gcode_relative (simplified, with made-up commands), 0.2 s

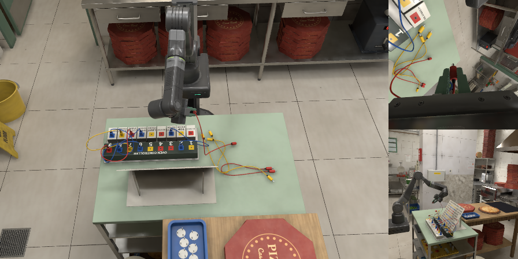R 494 25 279, -43 61 -67, -76 15 63, 14. Base. Camera 1490 17 1536, -58 1 -81, 3 100 -1

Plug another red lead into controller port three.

G91 G1 X16.6 Y-45.6 Z-28.0 A3.8 B-10.8 C8.1 S0.0
